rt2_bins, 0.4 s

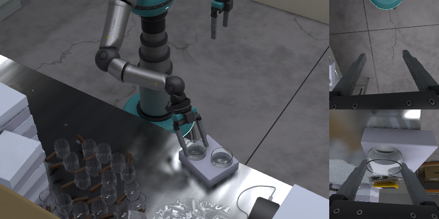R 478 -461 65, 54 -27 -80, 41 91 -2, 70. L 335 -50 259, 0 0 -100, 0 100 0, 80. Camera 1095 -1577 1461, -40 60 -69, 84 54 -2

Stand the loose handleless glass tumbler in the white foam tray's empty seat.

0 128 128 128 128 128 128 62 128 128 128 128 128 128 0
